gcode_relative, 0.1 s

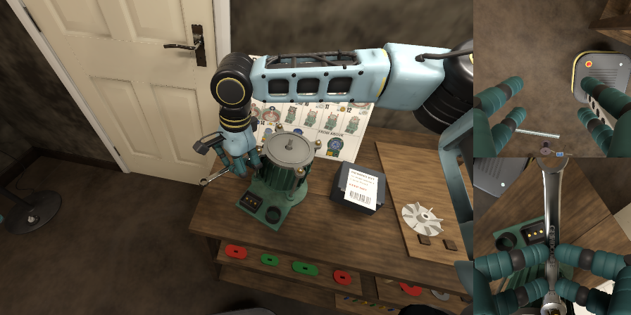R 439 -45 169, 0 -1 -100, 87 49 0, 3, tips 19 -10 109, 19 10 109, -19 10 109, -19 -11 109. L 303 401 241, 0 0 -100, 0 -100 0, 56, tips 19 36 131, 19 -36 131, -19 -37 131, -19 36 131. Base. Head -7 49. Camera 130 -8 558, 65 -8 -75, -12 -99 0

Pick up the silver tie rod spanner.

T1 G91 G1 X2.7 Y0.8 Z0.1 A0.2 B0.1 C-2.0 S0.0
T2 G91 G1 X0.0 Y0.0 Z0.0 A0.0 B0.0 C0.0 S56.2
